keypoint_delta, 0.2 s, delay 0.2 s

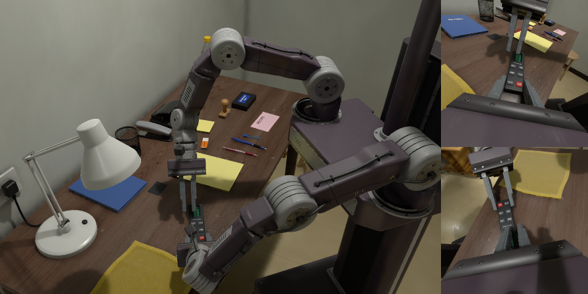R -88 872 841, 6 80 -60, -100 0 -9, 17. L -58 900 745, -8 54 84, 99 0 10, 43. Camera 918, 0 61 79, 100 -1 0

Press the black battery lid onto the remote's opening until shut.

R475501580493483467422481496 L501500500493500500505500501
